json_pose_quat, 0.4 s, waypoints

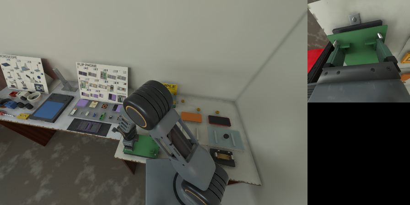R 306 287 856, 0 0 -100, 98 -20 0, 83. Base. Camera 17 164 1583, 64 -2 -77, -4 -100 0
{"arm": {"position": [0.306, 0.287, 0.856], "rotation": [0.001, 0.776, 0.631, 0.000], "gripper": 0.083}, "base": [0.000, 0.000, 0.000]}

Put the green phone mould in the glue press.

{"arm": {"position": [0.306, 0.286, 0.845], "rotation": [0.002, 0.776, 0.631, -0.001], "gripper": 0.072}}
